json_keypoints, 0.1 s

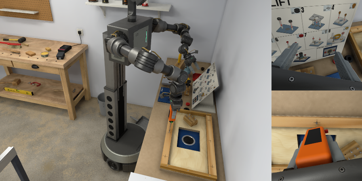R 545 -283 214, -1 0 -100, -51 86 0, 42. L 511 298 262, 70 -10 -71, -14 -99 0, 80. Base. Camera 825 -1256 1064, -41 71 -56, 86 51 2
{"right": {"points": [545.8, -283.1, 334.1, 560.9, -309.4, 213.9, 529.2, -256.4, 214.2]}, "left": {"points": [427.7, 309.7, 346.8, 504.4, 248.3, 261.8, 518.6, 346.8, 261.7]}, "base": [0.0, 0.0, 0.000]}

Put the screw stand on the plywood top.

{"right": {"points": [544.8, -283.7, 321.0, 557.5, -306.0, 201.0, 530.9, -261.6, 201.0]}, "left": {"points": [428.1, 309.7, 346.6, 504.7, 248.3, 261.5, 519.0, 346.8, 261.4]}, "base": [-0.2, 0.0, 0.000]}
